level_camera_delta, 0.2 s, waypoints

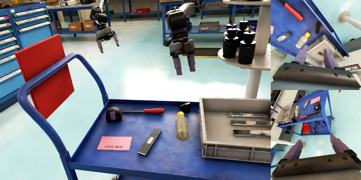R -188 331 1214, 24 68 -70, -95 30 -4, 94. L 183 356 821, 12 95 -30, 92 0 39, 56. Base. Camera 1223, -4 46 89, 100 10 0

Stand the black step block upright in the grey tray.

R500522500 L500522500 B500500500
